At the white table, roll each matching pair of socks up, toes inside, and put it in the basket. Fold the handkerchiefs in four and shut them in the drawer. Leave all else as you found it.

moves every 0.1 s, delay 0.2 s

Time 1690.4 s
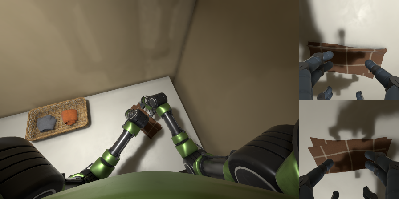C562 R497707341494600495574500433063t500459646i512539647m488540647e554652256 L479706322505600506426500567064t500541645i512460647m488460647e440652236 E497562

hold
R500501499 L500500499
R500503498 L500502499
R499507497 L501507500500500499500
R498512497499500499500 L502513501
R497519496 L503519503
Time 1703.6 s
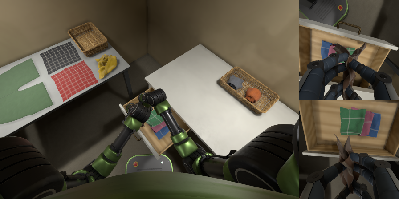C562 R495695339495600494574500433000t500494642i512508644m488508645e554652256 L481695325506600506426500568000t500507642i512490645m488490645e443652240 E497562

R501501527505503505500 L500501528505503505500
R502501531506503505500 L499501532506503506500
R501501532507504506500 L499501534507504506500
R501502532507504506500 L499501534507504506500
R501501533507504506500 L499502534507504506500
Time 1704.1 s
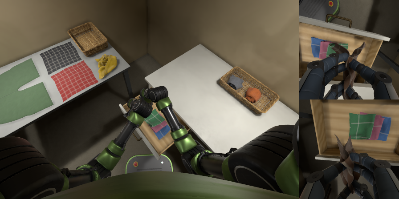C562 R495695350488599501571509430000t500494642i512508644m488508645e552652260 L481695337499599512430490571000t500507642i512490645m488490645e446652245 E497562

R501501533507504506500 L499501534507504506500
R501501533507504506500 L500501535507504506500
R501502533507504506500 L499501534507504506500
R501502532507504506500 L499502534507504505500
R501501532507504506500 L499501534507504505500
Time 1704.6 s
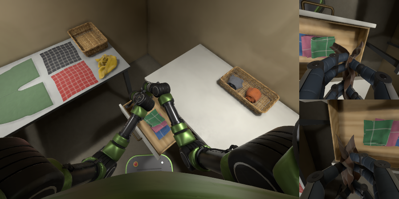C562 R495696366479597513565523427000t500494642i512508644m488508645e551651265 L481696353491597523436477573000t500507642i512490645m488491645e452652253 E497562

R502501530506504505500 L499501532507503505500
R501501526505504504500 L500501527506503505500
R501501520504503504500 L500501521505502504500
R500500513 L499500513
R500499506502501502500 L499499507502501501500
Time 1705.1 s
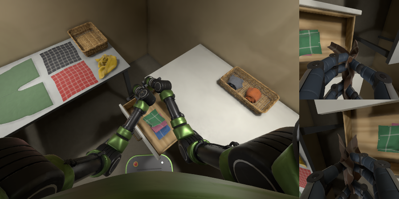C562 R495697380473594522558534426000t500494642i512508644m488508645e549650272 L480697368485593532442465574000t500507642i512490645m488491645e456650261 E497562

hold
R500499499501500500500
R500499499
hold
hold
R500502499 L500502499
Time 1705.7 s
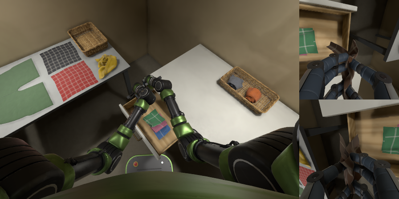C562 R495697382471592525556538426000t500494642i512508644m488508645e549649274 L480697371484592534444463574000t500507642i512490645m488491645e457650263 E497562

R500508499e500508501 L500508499e501508501
R500517499e500517501 L500517499e501517501
R500525499e500524501 L500525499e500524501
R500529500e500525502 L500529499e501525501
R500528500e500525502 L500528499e500525501
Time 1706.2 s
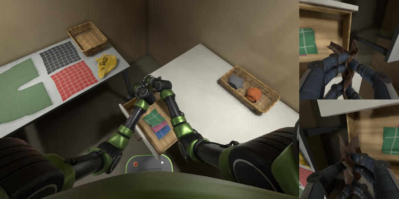C562 R495698382471592525556537426000t500494642i512508644m488508645e549649274 L480698371484592534444463574000t500507642i512490645m488491645e457650263 E497562

R500525499e500525501 L500525499e500525501
R500519499e500525501 L500520499e500525501
R500511499e500519501 Le500519501
R500504499 L500504499
hold
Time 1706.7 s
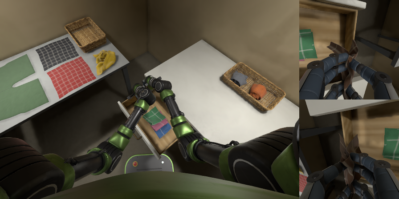C562 R495699382471592525556537426000t500494642i512508644m488508645e549649274 L480699371484592534444463574000t500507642i512490645m488491645e457650263 E497562

hold
hold
hold
R500501499 L499500499
R500502499 L500502498
R501506498501500501500 L500506497501500501500
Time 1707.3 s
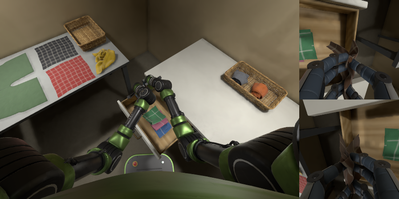C562 R495697382471592525556537426000t500494642i512508644m488508645e549649274 L480697371484592534444463574000t500507642i512491645m488491645e457650263 E497562

R502510496502500502500 L502511496502500502500
R504516495504500502500 L502516495504500503500
R504520494504500503500 L503520494505500503500
R504523494505500504500 L503523493505500503500
R504524493505500504500 L504524493505500503500
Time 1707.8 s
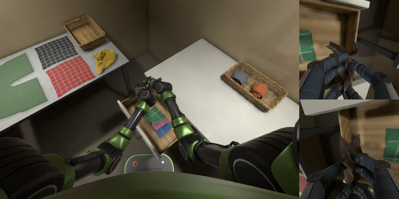C562 R495701382469591527556540427000t500494642i512508644m488508645e550650272 L480701370482591536444460573000t500507642i512491645m488491645e457650262 E497562

R504525493505501503500 L503524493504500503500
R504523494504501503500 L503524494504500503500
R503522495503500502500 L503522495503500503500
R503521496502500502500 L502521496
R502519497 L502519496
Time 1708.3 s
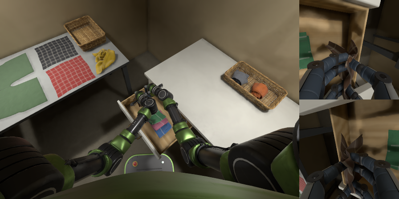C562 R497712379465588533553548430000t500494642i512508644m488508645e551651268 L482712368477588543447452570000t500507642i512491645m488491645e458650262 E497562

R502517497 L501518496
R502515496 L502516495
R504514494 L503514494
R506511492500500499500 L505511492
R508509489 L507509489500500499500
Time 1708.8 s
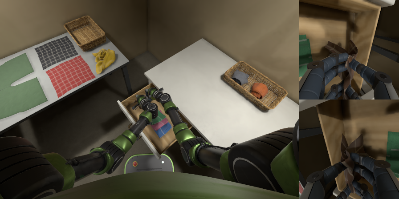C562 R498721378463586534552550431000t500494642i512508644m488508645e551650269 L483721366476586544447450569000t500507642i512491645m488491645e460650263 E497562

R510506487499500499500 L509507486499500499500
R511506485 L511506484499500499500
R511505484499500499500 L511505484499500499500
R512506483 L512506483499500499500
R512506483499500499500 L512506483
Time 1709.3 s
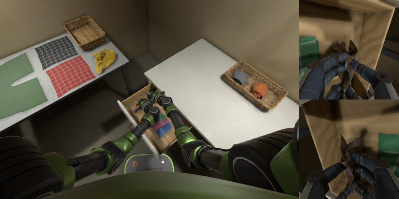C562 R502725373464587534553549431000t500494642i512508644m488508645e552651266 L486725362477587543447451569000t500507642i512491645m488491645e460650263 E497562

R512507483 L512507483499500499500
R512508483499500499500 L512507483499500499500
R512508483499500499500 L512508483498500499500
R512509484498500499500 L511509483498500499500
R511509484498500498500 L511510484498500498500
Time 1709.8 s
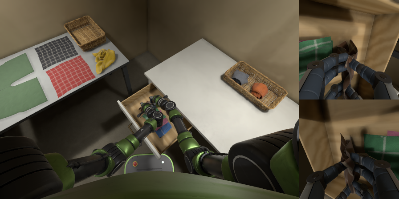C562 R507728366465588532553547430000t500494642i512508644m488508645e555652259 L492728355478588542446453570000t500507642i512491645m488491645e461650261 E497562

R511510486498500498500 L510510486498500498500
R509510487 L509510487
R508510489499500499500 L508510489499500499500
R507510490499500499500 L506509490499500499500
R506508492 L505508492
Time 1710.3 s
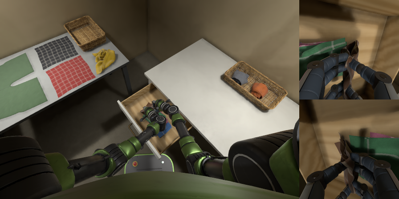C562 R512733360467590530555544429000t500494642i512508644m488508645e556652254 L497733348479589540446456571000t500507642i512491645m488491645e463650261 E497562

R504506494 L504506493499500499500
R502504496 L502504495
R501502497 L501502497
hold
hold
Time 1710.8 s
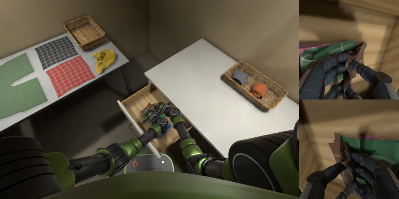C562 R515736356468590529555543428000t500494642i512508644m488508645e556652253 L499736345480590539445457572000t500507642i512491645m488491645e465649261 E497562

hold
R502500497 L501500497
R503501495 L503501494501500501500
R505501493501500501500 L504502492
R504501493 L505502493501500501500
R503501495 L503501495
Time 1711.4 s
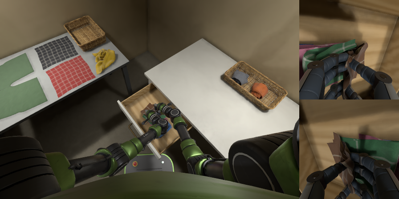C562 R515737355468590529555543428000t500494642i512508644m488508645e556652252 L500737344480590539445457572000t500507642i512491645m488491645e465649261 E497562

R502500497
Rt500508497 L501499498
R501499498 L501499497
R502498497t500504499i500496499m500495499 L502498496t500495498i500506498m500506498
R503498495t500495502i500503501m500503501 L502498495t500504501i500499500m500499500
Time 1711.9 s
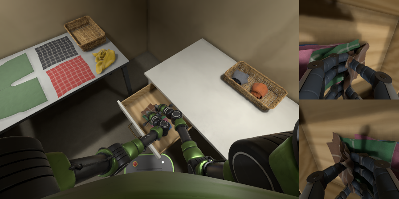C562 R517737354467590530555544429000t500494642i512508644m488508645e557652250 L501737342479590539446456571000t500507642i512491645m488491645e466649261 E497562

R503498495t500489503i500507502m500507502 L502498495t500509503i500494501m500494501
R503499495t500489503i500508502m500507501 L503498495t500511503i500492501m500493501
R503498494t500489502i500509501m500509501 L503498495t500511502i500491501m500491501
R503498493m500506500 L504498494t500506501i500495501m500495501
R504496492499500499500t500497500i500503500m500503500 L505497493499500499500m500497500
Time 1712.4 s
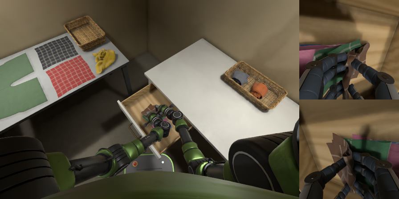C562 R518737352467590530554544429010t500486645i512513646m488513646e557652248 L503737340479590539446456571010t500514645i512486646m488486646e466649261 E497562

R506495491498500498500t500497500i500504500m500504500 L506495491498500498500t500503500i500497500m500496500
R507494491497500498500t500497500 L506494490498500498500i500497500m500497500
R507493490497500498500 L506492489497500498500
R506489491496500497500 L506489491496500497500
R504485492495500496500 L505485493495500496500
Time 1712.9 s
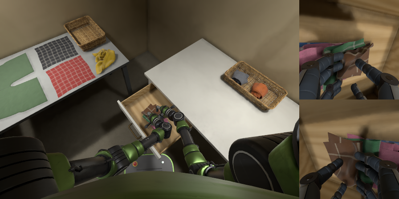C562 R520736349468591528555542428024t500479646i512520646m488520647e557652244 L505735337481591538445458572024t500522645i512480647m488480647e465649259 E497562

R503481495493500494500 L503481495493500495500
R501477498492500494500 L501477497492500494500
R498473502492500493500 L499474501491500493500
R496471505491500493500 L495472505491500493500
R493469508491500493500 L493469509491500493500
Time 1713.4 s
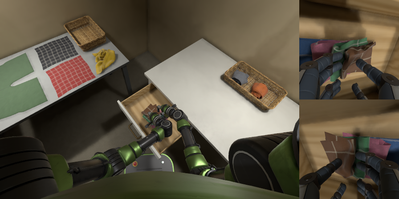C562 R522729346475595520558531425027t500477646i512521646m488521647e558652241 L507729334487595530442468575026t500522645i512479647m488479647e460651256 E497562

R491469511490501493500t500497500i500504500m500504500 L490469511491500493500t500504500i500496500m500496500
R490472511491500493500 L490472512492500494500
R492476510493500494500t500497500i500503500m500503500 L491477510494500495500
R495484506 L495484506496500497500
R497491503498500499500 L497491503498500498500
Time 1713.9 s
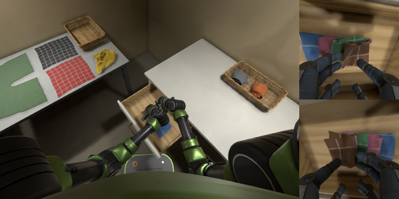C562 R520716350485599506560514421031t500475646i512524647m488524647e557652248 L505716338498599516440486579031t500525645i512476647m488477647e456651255 E497562

R498496500 L499496500499500499500
R499498499499500500500
hold
hold
hold
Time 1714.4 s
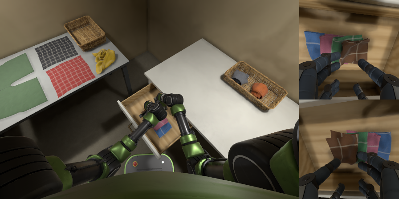C562 R519712351488599502560509421034t500474646i512525647m488525647e556652252 L503712340501599512440491579034t500526645i512475647m488475647e456651255 E497562

L500499500
hold
L500499500
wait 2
R499500500 L499500500
R499501501501500500500 L499501501501500501500
R497505504502500501500 L497505504502500501500
R495509507504500502500t500503500i500497500m500497500 L495509507503500502500t500497500i500503500m500503500
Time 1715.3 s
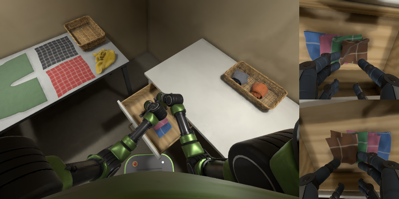C562 R518712351488599502560509421034t500474646i512525647m488525647e556652252 L503712340501599512440491579034t500526645i512475647m488475647e456651255 E497562

R492515510505500504500t500505498i500497499m500497499 L492514510505500503500t500496499i500503499m500503499
R490518513506500505500t500504500i500497500m500497500 L490518513506500505500t500497500i500503500m500503500
R488521515507500505500t500503499 L489521515507500505500t500498500
R488522516508500505500t500507498i500495499m500494499 L488522516507500506500t500493498i500506499m500506499
R488522515507500505500t500501500i500499500m500499500 L488523515507500505500t500499500i500501500m500501500
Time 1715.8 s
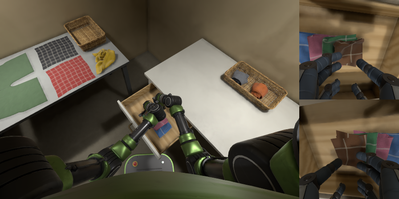C562 R515718356483598508560517422027t500478645i512522646m488522646e556652254 L500717345496598518440483578028t500523645i512478646m488478646e457651257 E497562

R490522514507500505500t500506499i500495499m500495499 L489522514507500505500t500493498i500506498m500506498
R492522511506500505500t500498502i500500501m500500501 L491523511507500504500t500503501i500499500m500499500
R495523508505500504500t500502500i500498500m500497500 L494523507506500504500t500497499i500503499m500503499
R497522504504501503500t500497501i500501501m500502501 L497522504504500503500t500503501i500498501m500498501
R499522500503501502500t500502500i500497500m500497500 L499522501503500502500t500498501i500502501m500502501
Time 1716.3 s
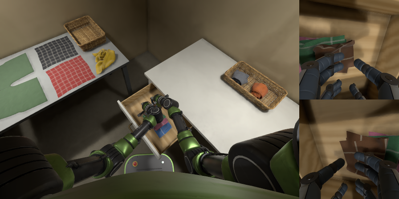C562 R510728363476595518558529424019t500482645i512519646m488518646e554652259 L495728351488595528442471576020t500519644i512482645m488482646e459650260 E497562

R500521499503500501500i500499500m500499500 L500521499502500501500i500502501m500503501
R500519499502500501500t500507498i500495498m500494498 L500519498t500497501i500504501
R500516499t500501500i500499500m500499500 L500515498501500501500t500498500i500502500
R500513498t500505498i500495499m500495499 L500512499t500493497i500506498m500506498
R500511499t500498501i500499501m500500501 L500511499t500499500i500501500m500501500
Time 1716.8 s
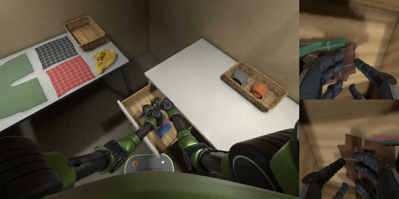C562 R510738364473594522557534425013t500485644i512516646m488515646e553651263 L495738352486594531443466575016t500517645i512484647m488484647e463649264 E497562

R500510499t500502500i500498500m500498500 L500511499
R500509499t500497502i500502501m500502501 L500510499m500498501
R500509499i500501500 L500509499
R500507499t500498501 L500508499
R499506499 L500506500
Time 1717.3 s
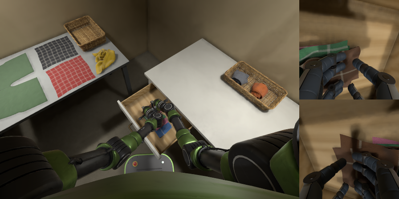C562 R510743363473594522557534425012t500485645i512515646m488514646e553651266 L495743352485594532443465574013t500516645i512485647m488486646e466647268 E497562

hold
R499502500 L499502499
Ri500500501 Li500499500
hold
hold
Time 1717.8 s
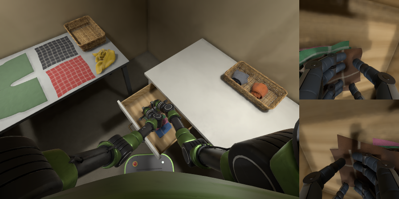C562 R510745363473594522557534425013t500484646i512515646m488515647e552651268 L495745352485594532443465574013t500516645i512486646m488486646e468646270 E497562

Ri500501501
Li500498500
L499500499i500498501
Ri500502501
Li500498501
Li500497501
hold
Ri500503501
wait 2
R500501499 L500501499i500497501
R500502499 L500502499
R500503499i500503501 L500503499
R500503499 L499504499m500499500
R500503499i500504501 Li500495502
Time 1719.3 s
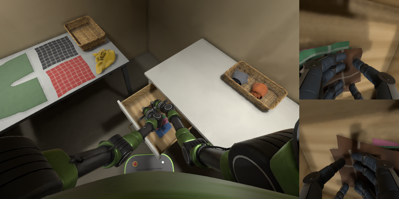C562 R510746364473594522557534425013t500484646i512514646m488515647e552651269 L495746352485594532443465574013t500516645i512486646m488486646e468646270 E497562

Ri500505502 Lm500498501
Lm500497501
Ri500506503 Li500493503
Ri500507503 Lm500496501
Rm500502501 Li500492503
Ri500508503 Lm500496502
R499502500m500503501 Li500491504m500496502
Ri500509504
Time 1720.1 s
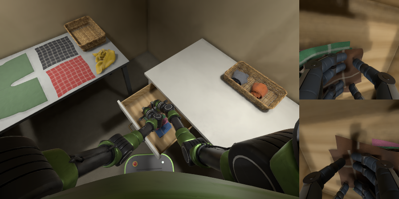C562 R510746364473594522557534425012t500484646i512513645m488514646e552651269 L495746353485594532443466574012t500516645i512487646m488486646e469646271 E497562

R499502501 L498503500i500491504m500495502
R498502502i500509504 L497503501
R496503503 L495503503i500490504
R495503505i500509504m500502501 L494504506
R494503507 L492504507
R493503508i500509504 L491504508
R493503508 L491504508i500490503
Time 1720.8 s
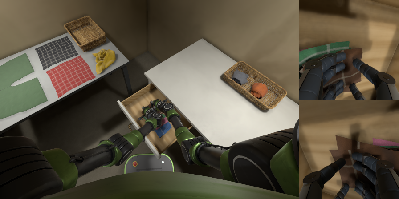C562 R509746365474594522557534425013t500484646i512514646m488515647e551650271 L494746354485594532443466575013t500516645i512486646m488485647e469646272 E497562

R493503508i500509504 L491504508
R493503507 L492504507
R494504505 L492505506
R496504503i500510504m500500501 L494505504
R497504502 L495505502
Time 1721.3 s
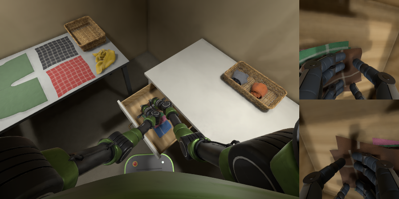C562 R507746369474594522557534425014t500484646i512514646m488516647e550649276 L492746357485594532443466575014t500516645i512484647m488484647e468645274 E497562

Rm500501500 L496504501
Rm500501500
Ri500511504m500501500
Li500492504m500498501
hold
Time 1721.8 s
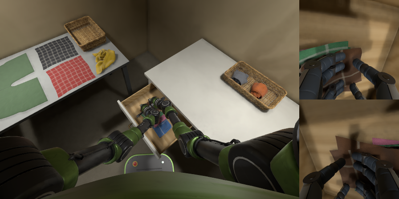C562 R506746370474594522557534425013t500484646i512514646m488515647e549648278 L491746359485594532443466575014t500516645i512484646m488484647e468645275 E497562

hold
Ri500512504 Li500492503
Lm500498500
hold
Li500492503
Ri500513504
hold
Lm500499501
hold
Rm500500499
hold
R499503499i500513504
R499501499 L497502500m500499500
R499499499m500500501 L497500500
R499496499i500513503 L497497500
R499495499 L497495501
R498494500i500510502 L496495502m500501500
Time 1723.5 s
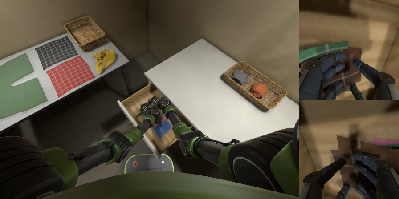C562 R505745370474594523557534425014t500484646i512516647m488515646e549648277 L491745358485594532443466575014t500516645i512484647m488484647e468645274 E497562

R497495502i500507502 L496495503i500496501
R496497504i500503501 L496497504i500499500
R495499505i500499500 L495499505i500501499
R496502504i500497499 L496502505i500505498
R497504503i500495499 L497504503i500506498
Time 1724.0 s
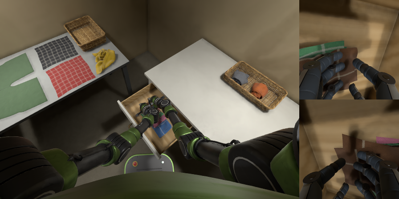C562 R505743371473594522557534425019t500484646i512525649m488515647e549649276 L489743359485594532443466575017t500516645i512478649m488485647e466646272 E497562

R498505502i500494499 L498505502i500505498
R499505501i500494499 L498506500
R499505499i500496499 L499505500
R500504499i500498500 L500504499
R500503499
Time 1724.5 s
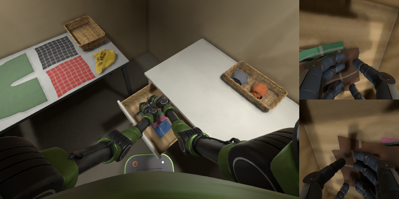C562 R503745372473594522557534425014t500484646i512517647m488515647e548647280 L488745361485594532443465575014t500516645i512485646m488485647e468645275 E497562

R500503499 L499503499
R499502499i500503501m500501500
R499502500 L498502500i500497502m500497501
R498501501i500505502m500502501 L497502502
R496501503m500503501 L496502503i500496502
